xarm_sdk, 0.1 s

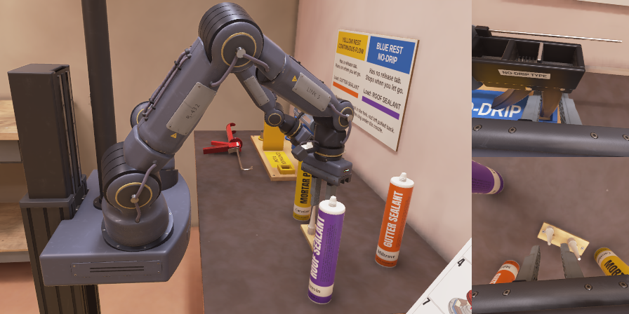R 492 -138 133, 0 0 -100, -51 86 0, 30. L 643 320 105, 82 1 -57, 2 -100 0, 24. Base. Camera 189 -927 559, 11 93 -36, 99 -10 4
right.set_servo_cartesian([491.6, -138.0, 133.5, -179.9, 0.2, -149.5])
right.set_gripper_position(232)
left.set_servo_cartesian([642.7, 320.4, 105.1, 179.6, -54.9, 1.3])
left.set_gripper_position(187)
base.move(0.0, 0.0, 0.0)

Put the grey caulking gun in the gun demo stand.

left.set_servo_cartesian([642.4, 320.6, 100.1, 179.9, -55.1, 1.0])
left.set_gripper_position(3)
